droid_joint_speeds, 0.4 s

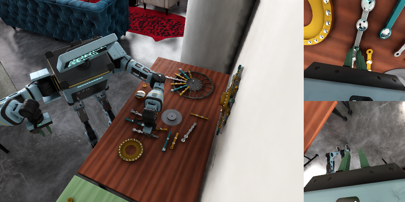R joints 139 78 -82 131 -71 106 -124, 356 -344 198, 1 0 -100, 0 -100 0, 26. L joints 106 32 -76 84 76 -94 -94, 586 184 13, 1 -1 -100, -59 81 -1, 12. Torso joints 344. Base. Camera 1177 -197 1120, -56 38 -74, 56 83 0

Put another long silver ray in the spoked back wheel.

[0.00, 0.00, 0.00, 0.00, 0.00, 0.00, 0.00, 0.76, 0.05, 0.01, 0.00, 0.02, 0.04, -0.03, 0.01, 1.00, 0.000, 0.000, 0.000, 0.000]
